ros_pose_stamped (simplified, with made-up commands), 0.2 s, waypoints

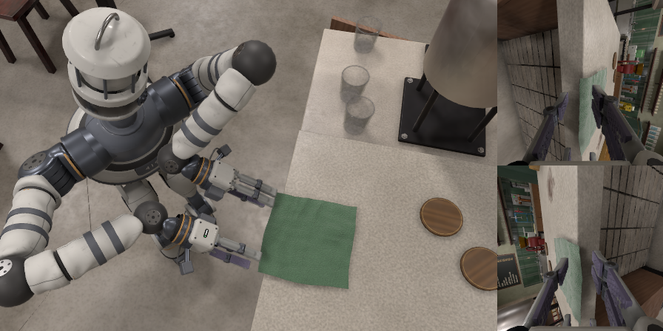R 476 41 967, 69 53 -49, -39 -30 -87, 40. L 389 152 967, 68 53 -50, 39 31 87, 40. Camera 699 -71 1859, -40 25 -88, 61 79 -5
right_pose: {position: {x: 0.4762, y: 0.0413, z: 0.9671}, orientation: {x: -0.775, y: 0.382, z: -0.221, w: 0.451}}
right_gripper: {position: 0.0404}
left_pose: {position: {x: 0.3891, y: 0.1517, z: 0.9669}, orientation: {x: 0.377, y: 0.779, z: 0.450, w: 0.221}}
left_gripper: {position: 0.0404}

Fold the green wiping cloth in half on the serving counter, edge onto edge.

right_pose: {position: {x: 0.4923, y: 0.0538, z: 0.9521}, orientation: {x: -0.770, y: 0.395, z: -0.229, w: 0.445}}
right_gripper: {position: 0.0397}
left_pose: {position: {x: 0.4053, y: 0.1642, z: 0.9519}, orientation: {x: 0.378, y: 0.780, z: 0.448, w: 0.220}}
left_gripper: {position: 0.0396}
